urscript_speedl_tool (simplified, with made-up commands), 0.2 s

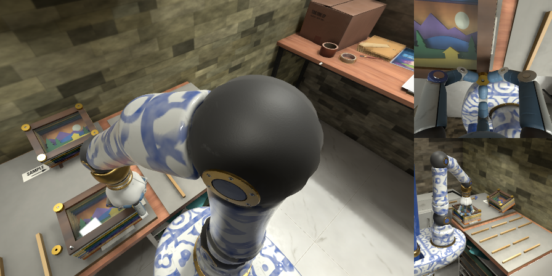R -200 564 223, -1 100 0, 98 1 20, 19, tips 0 -18 131, 15 9 132, -15 9 132. Base. Camera 664, 0 77 64, 100 0 0

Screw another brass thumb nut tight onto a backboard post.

speedl(in_tool([0.000, 0.000, 0.000, 0.00, 0.01, 1.64]), a=5)
rq_move(247)
set_thumb([0.000, 0.000, 0.000])
set_index([0.000, 0.000, 0.000])
set_middle([0.000, 0.000, 0.000])
set_base([0.000, 0.000, 0.00])
